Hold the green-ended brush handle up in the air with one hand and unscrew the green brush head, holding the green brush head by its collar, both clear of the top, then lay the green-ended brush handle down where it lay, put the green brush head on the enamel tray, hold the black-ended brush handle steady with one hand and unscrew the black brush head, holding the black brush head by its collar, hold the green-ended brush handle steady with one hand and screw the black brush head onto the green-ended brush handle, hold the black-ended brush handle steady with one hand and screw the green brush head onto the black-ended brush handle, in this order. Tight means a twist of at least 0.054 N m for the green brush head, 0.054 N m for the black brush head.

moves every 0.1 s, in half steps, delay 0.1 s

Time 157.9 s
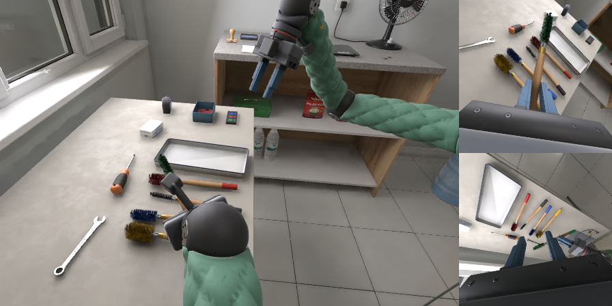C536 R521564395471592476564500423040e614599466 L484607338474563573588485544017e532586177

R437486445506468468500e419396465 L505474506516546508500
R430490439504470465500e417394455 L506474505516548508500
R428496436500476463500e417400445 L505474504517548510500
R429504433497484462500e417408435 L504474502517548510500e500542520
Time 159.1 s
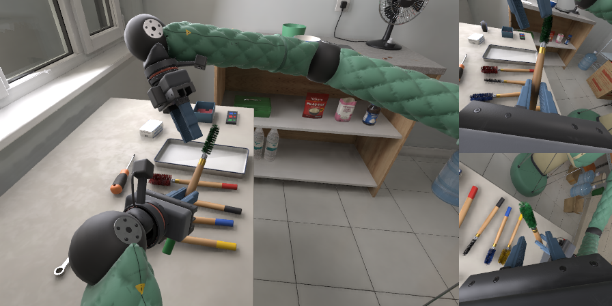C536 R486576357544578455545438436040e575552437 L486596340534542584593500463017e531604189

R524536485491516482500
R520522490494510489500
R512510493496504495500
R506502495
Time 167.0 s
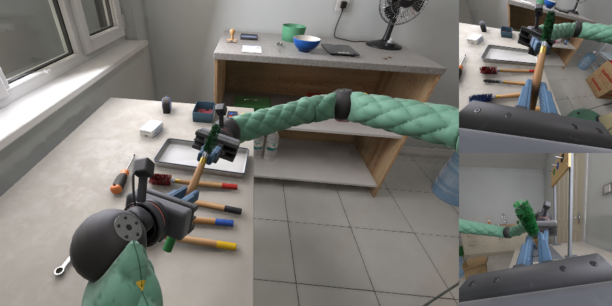C536 R492585355486475404406474521011e613598465 L486596341534542584593500463016e531604189

R500492497538438589500
R501492494539438586500
R502490493539438586500e396432420
R504492495537438584500e411426427
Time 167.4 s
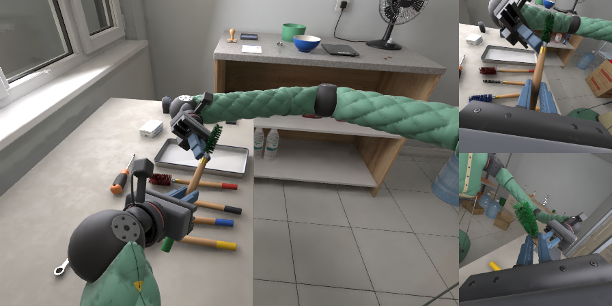C536 R491585356536508407441425471011e590588451 L486596340535541584592500462016e531604189

R504492495537438587500e432426438
R504494495538436589500e446428448
R505492496539438586500 L501496502
R505494496537438584500
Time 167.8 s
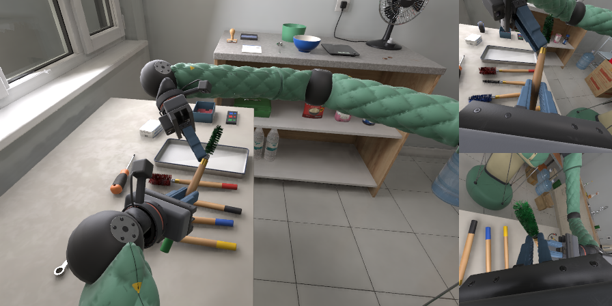C536 R491584355551558437513422439011e578571441 L486596340535541584592500461016e531604189

R503492498537438584500
R505494496537438584500e512452509
R506496498537438584500
R506496498537436587500
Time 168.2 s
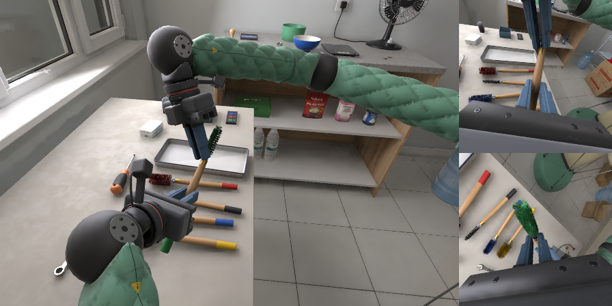C536 R491584355523594475576467444011e579559442 L486596340536541584592500461016e531605190

R506498498537436587500
R506498498536436585500e545522544
R506498498537436584500
R504498499537438584500 L503498500
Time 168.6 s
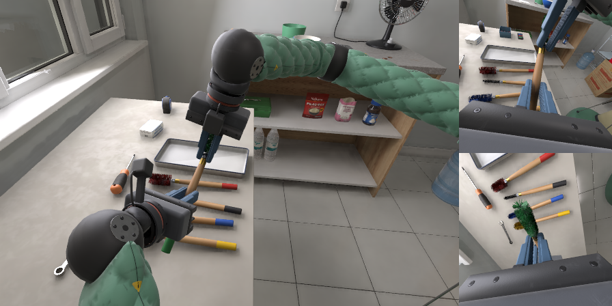C536 R492584354466594499593533484011e589557451 L486596340535542584592500461016e530604190

R504498499536438585500
R503498498531444576500
R504500499526456558500 L502496499501500502500
R503500498516472535500
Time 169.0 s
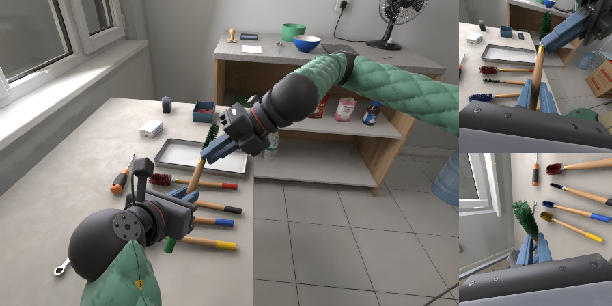C536 R492584355420560493555577532011e604565463 L486596340534542584593499462016e531604190

R502500496506488515500 L502496496
hold
R502498496 L502496496
R502498499499500498519
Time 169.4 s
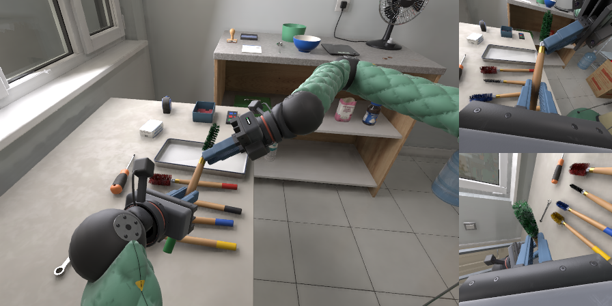C536 R493584354413547487537582543011e609569467 L486596340534542584593500463016e531604189

Re494496499
hold
hold
L502496499
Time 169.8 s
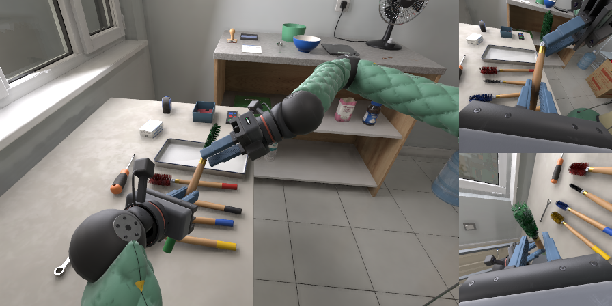C536 R492584355413547487538582543030e609568467 L486596340534542584593500462016e531604189

R503496498497508490500
R502496496489520471500
R500494493478538449500
R498496494469552428500
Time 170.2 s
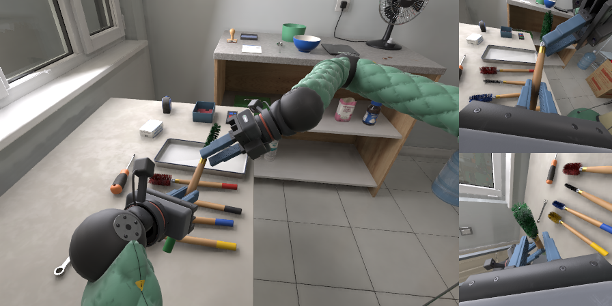C536 R493584355417554490548580537030e606566465 L486596340534542584593500462016e531604189

R499494496464562415500
R500494497462564409500e411472427 L500496497
R500492497462564409500
R499494498462564411500 L503496498
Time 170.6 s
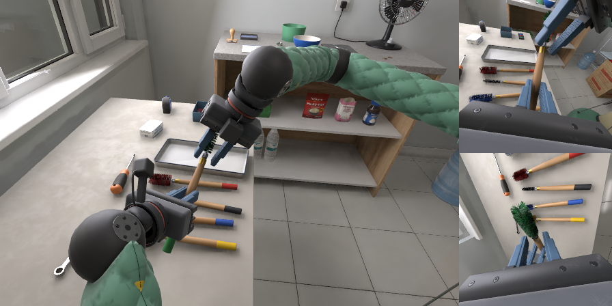C536 R492584354457590499590542492030e590559453 L486596340534542584593500462016e531604190

R500498500462564411500
R498498501462564411500e444530444
R500498503463562413500
R501498502463562413500
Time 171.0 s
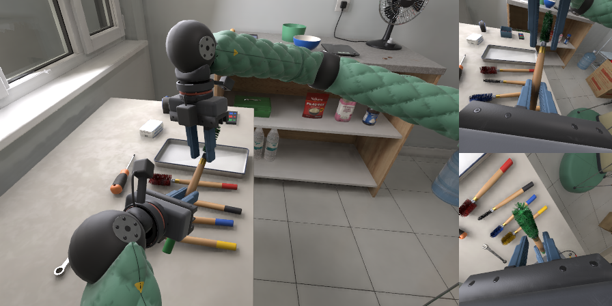C536 R491584354516596479581475448030e579561442 L486596340534542584593500462016e531604189

R501500502462562411500 L503494500
R502500503463564413500
R502502503462564411500e513576510
R504502502460564412500
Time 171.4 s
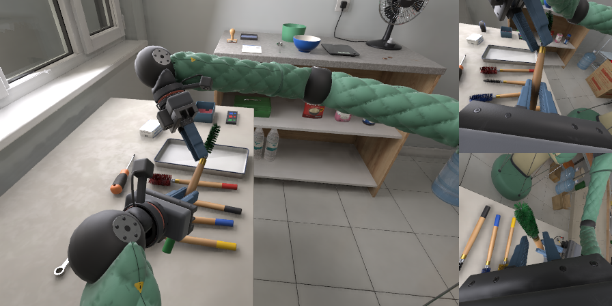C536 R491584355550563441520425437030e577573439 L486596340534542584593500462016e531604189

R504502502461564414500
R506502501462564411500
R506500501460564412500
R506500501460566412500
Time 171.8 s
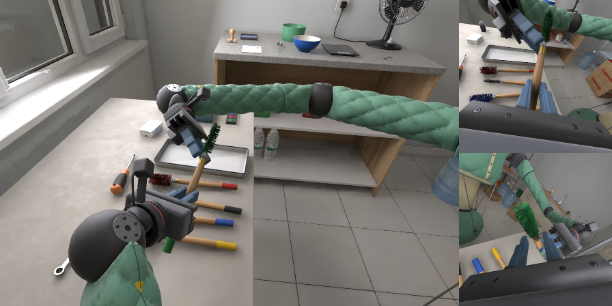C536 R491585355539512409445423466030e588589449 L486596340534542584593500462016e531604189

R506500501462566411500e610556565
R508500497461564414500
R508500497465562419500
R506502495466558421500
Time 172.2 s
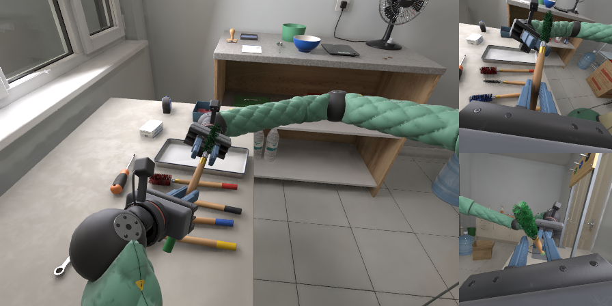C536 R491584355490476403406470517030e611600464 L486596340534542584593500462016e531604189

R506498495468556427500 L500498497
R507498492471550434500
R508498494474546437500
R508498494475544439500
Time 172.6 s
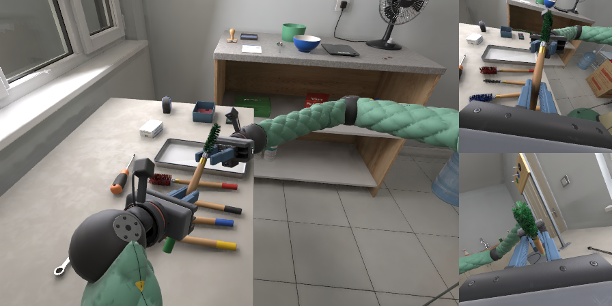C536 R492585355441475423420528553030e627608470 L486596340534542584593500462016e531604189

R508498494476544438500e495584464
R505496494478544439500e471540471
R504492495476546441500e448482484
R504490495474550437500e427462482
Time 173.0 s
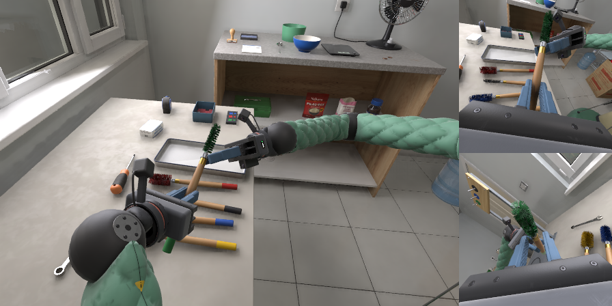C536 R492585355414497449460566563030e628622465 L486596340534542584593500462016e531604189

R505490496473552433500e409466468
R504494495471552430500e393476450
R504492495471552427500 L502496499
R504492495472550429500
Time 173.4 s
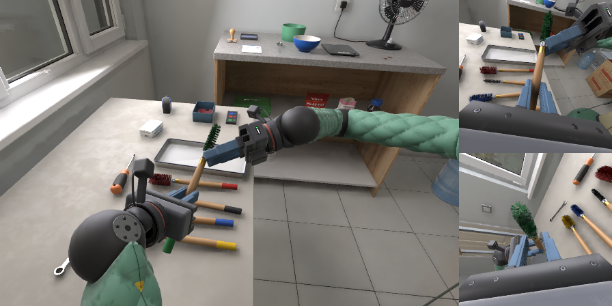C536 R493585355408533478517584552030e612615459 L486596340534542584593500462016e531604189

R502492493476542441500e403468440
R504492495484530457500
R503492498493516478500
L503496500
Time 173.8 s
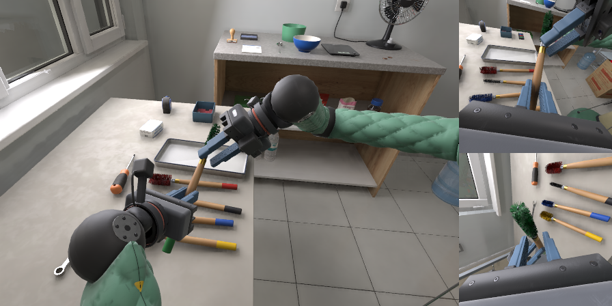C536 R493584354425566495563573525030e594608448 L486596340534542584593500462016e531604190

hold
hold
L502496499
R502496499
R500496500503498500500
